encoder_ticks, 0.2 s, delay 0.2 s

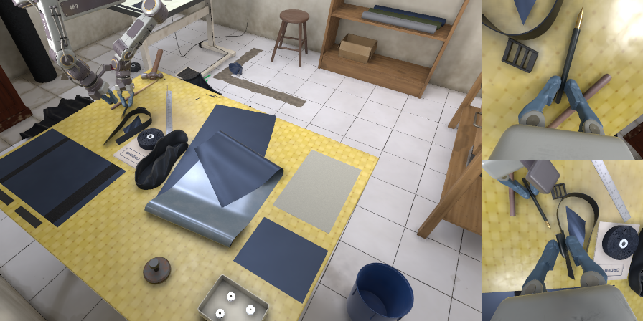R joints 112 3 -10 113 -33 2 -126, 324 -173 123, 6 41 -91, 88 42 24, 11. L joints 66 -11 52 84 39 33 -53, 241 -75 15, 20 -26 -94, -79 -62 0, 7. Torso joints 589. Base. Camera 1388 -624 846, -45 53 -72, 76 65 0
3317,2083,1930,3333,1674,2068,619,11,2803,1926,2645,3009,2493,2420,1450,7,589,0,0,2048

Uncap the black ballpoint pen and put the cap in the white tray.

3317,2083,1930,3334,1674,2068,619,0,2803,1925,2644,3007,2492,2419,1449,24,589,0,0,2048
